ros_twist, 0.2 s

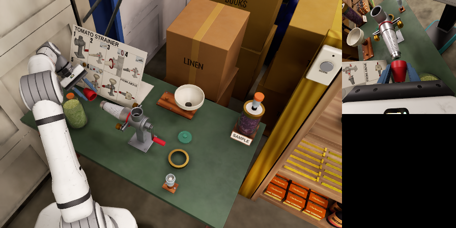R 600 141 199, -17 -58 -80, -75 60 -28, 42. Camera -137 -260 1111, 59 4 -81, 9 -100 2

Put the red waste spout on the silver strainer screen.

twist: {linear: {x: 0.015, y: -0.029, z: -0.089}, angular: {x: -0.02, y: 0.85, z: 0.56}}
gripper: {position: 0.030}
